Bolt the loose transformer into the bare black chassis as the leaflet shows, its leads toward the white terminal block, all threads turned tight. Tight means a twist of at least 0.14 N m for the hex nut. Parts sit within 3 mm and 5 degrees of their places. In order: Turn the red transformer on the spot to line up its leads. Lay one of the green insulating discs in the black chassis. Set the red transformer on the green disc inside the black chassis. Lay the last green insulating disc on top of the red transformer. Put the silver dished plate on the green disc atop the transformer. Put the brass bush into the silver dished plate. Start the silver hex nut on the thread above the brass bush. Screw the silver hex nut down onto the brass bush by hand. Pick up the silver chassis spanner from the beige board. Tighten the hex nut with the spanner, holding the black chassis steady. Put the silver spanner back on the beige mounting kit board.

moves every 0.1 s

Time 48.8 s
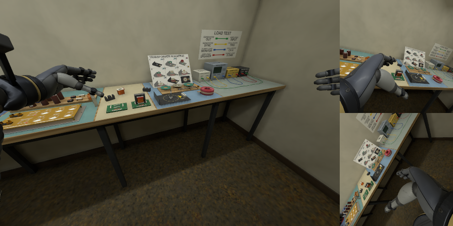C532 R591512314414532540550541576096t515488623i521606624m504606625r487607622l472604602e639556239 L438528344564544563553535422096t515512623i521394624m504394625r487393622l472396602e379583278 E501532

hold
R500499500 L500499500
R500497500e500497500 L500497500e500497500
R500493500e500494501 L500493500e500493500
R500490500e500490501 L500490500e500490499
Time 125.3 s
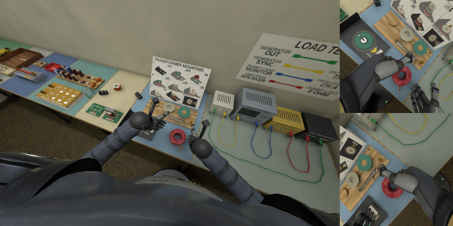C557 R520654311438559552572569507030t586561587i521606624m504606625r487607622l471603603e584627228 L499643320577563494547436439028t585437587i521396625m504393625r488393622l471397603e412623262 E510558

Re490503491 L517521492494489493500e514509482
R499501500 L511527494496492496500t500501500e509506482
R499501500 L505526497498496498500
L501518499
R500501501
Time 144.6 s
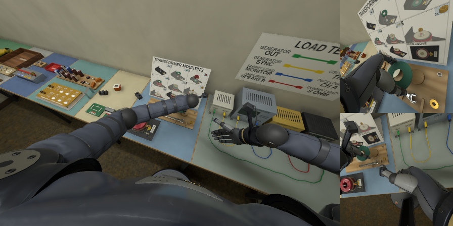C557 R549626300419558499549570552030t586561587i521606624m504607625r487607621l471603603e637564238 L516656364500600502541502409088t515504624i523400626m506400625r490459558l479460553e453603310 E510557

L449495485499501500500
L448499485i500506501r500499498e446504493
L448500485e446500491
L449500484500501501500l500499499e448498487
L449500484r499499499e449496484
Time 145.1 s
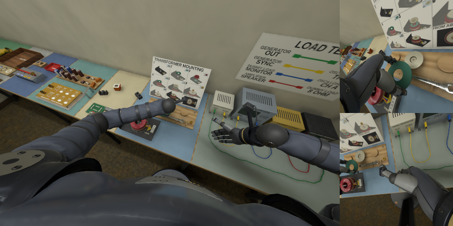C557 R549626300419558499549570552030t586561587i521606624m504607625r487607621l471603603e637564237 L488655355499600502539502408088t515504624i524400626m507400625r490458556l478459551e424605305 E510557

L449500485e450492483
L449500485e451489481
L449500485e452485479
L449499485500501500500
L451500485
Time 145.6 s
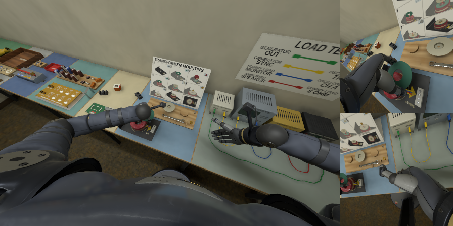C557 R549626300419558499549570552030t586561587i521606624m504607625r487607621l471603603e637564237 L463655348499600502539502408088t515504624i524400626m507400625r490458556l478458551e398598294 E510557

L454502486
L463507489
L477516493
L490522497
L497523499
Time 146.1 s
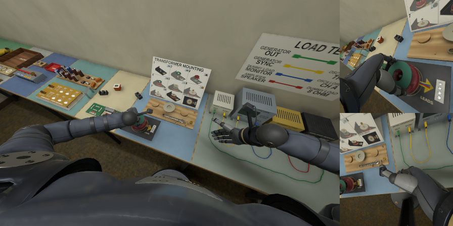C557 R549626300419558499549570552030t586561587i521606624m504607625r487607621l471603603e637564238 L447661343499600502538502408088t515504624i524400626m507400625r490458556l478458551e385592285 E510558

L500518500e503504501
L500508500
L500501500
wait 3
L500500499
hold
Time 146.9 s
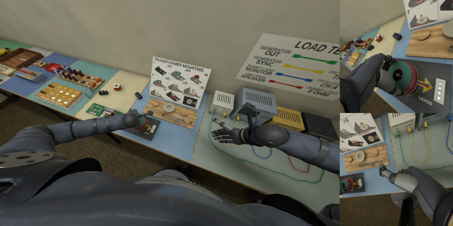C557 R549626300419558499549570552030t586561587i521606624m504607625r487607621l471603603e637564237 L446665342499600502539502408088t515504624i524400626m507401625r490458556l478458551e386593285 E510557

L500500499
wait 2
Lt500491501i500504501m500504500r500499500
Lt500497500i500501500m500501500r500499500
Lt500501500i500499500m500499500r500501500
Lt500502500i500498500m500498500r500501500
Lt500503500i500497499m500497500
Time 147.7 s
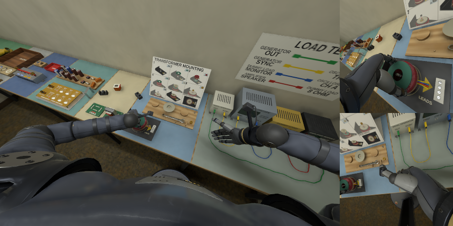C557 R549626300419558499549570552030t586561587i521606624m504607625r487607621l471603603e637564238 L446665342499600502539502408091t515506624i524399626m507399625r490458556l478458551e386593285 E510557

Lt500504500m500496500
Lt500507498i500497499m500496500r500500503l500502504
Lt500505499m500497500r500501504l500501503
Li500495498r500501507l501502506
hold
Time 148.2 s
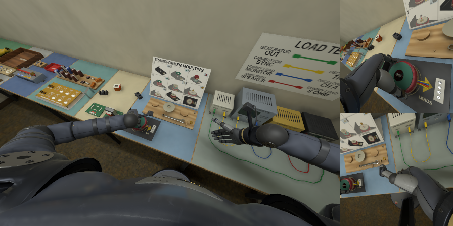C557 R549626300419558499549570552030t586561587i521606624m504607625r487607621l471603603e637564238 L446665342499600502539502408096t515513623i524397625m507394625r490459559l478460554e386593285 E510557

Lr500501504l500500503
Lr500500502l500500502
Lr500500502
Lt500499500r500500502
Ll501500501
hold
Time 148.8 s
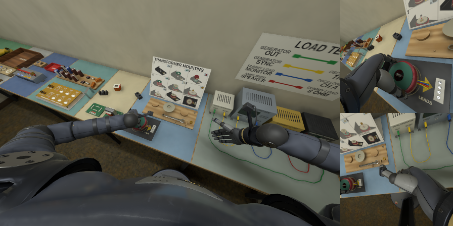C557 R549626300419558499549570552030t586561587i521606624m504607625r487607621l471603603e637564238 L446665342499600502539502408096t515512623i523399626m507394625r490460566l479461559e386593285 E510557

L500498500
L500490500
L500481500
L500479500
L500482500
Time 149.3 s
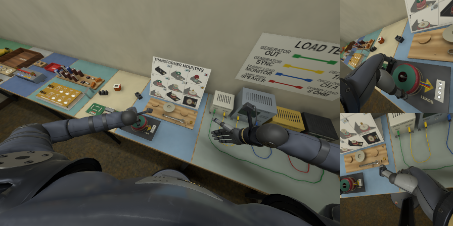C557 R549626300419558499549570552030t586561587i521606624m504607625r487607621l471603603e637564238 L446658342499600502539502408096t515512623i523399626m507394625r490460566l479461559e385591285 E510557

L500490500
hold
hold
L500500500
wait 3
Lm500501500
Li498495498m499515500
Li495495498m498547485
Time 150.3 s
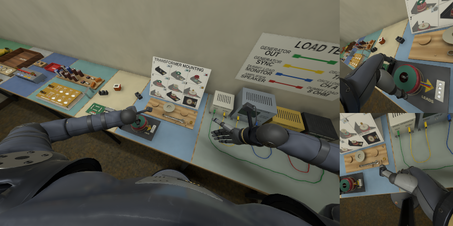C557 R549626300419558499549570552030t586561587i521606624m504607625r487607621l471603603e637564238 L446656342499600502539502408096t515512623i523399626m506397625r490460566l479461559e384590285 E510557

Li493496498m499555465
Li494496498m501543453
Lm502519463
Li499497499
Lm500501494
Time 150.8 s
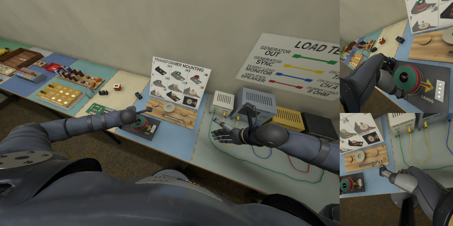C557 R549626300419558499549570552030t586561587i521606624m504607625r487607621l471603603e637564238 L446656342499600502539502408070t515512623i515397625m506456576r490460566l479461559e384590285 E510557

hold
hold
hold
L510502507501500497500
L521504514503500493500
L530506521504500490500
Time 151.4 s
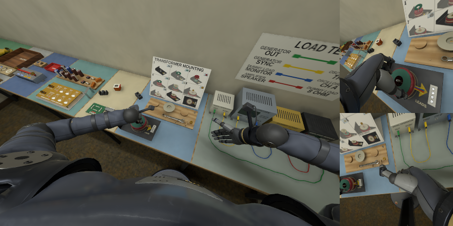C557 R549626300419558499549570552030t586561587i521606624m504607625r487607621l471603603e637564238 L451657345504600504539502408071t515512623i515395624m506456574r490460566l479461559e387592287 E510558

L534508524505500488500
L537508526505499488500e521515511
L537508526505499488500
L538508526505500487500
L537508525505500487500
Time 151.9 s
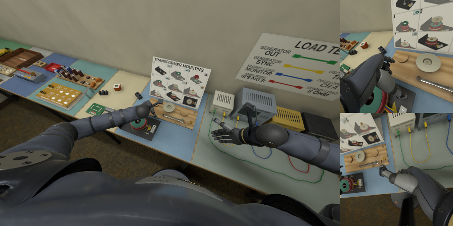C557 R549626300419558499549570552030t586561587i521606624m504607625r487607621l471603603e637564238 L474662361529595513540500408071t515512623i515395624m506456574r490460566l479461559e399601292 E510557

L537508525506499487500
L537508526506499487500
L536508525505499487500e529513508
L534508524505499488500e528510508
L528507519504500491500
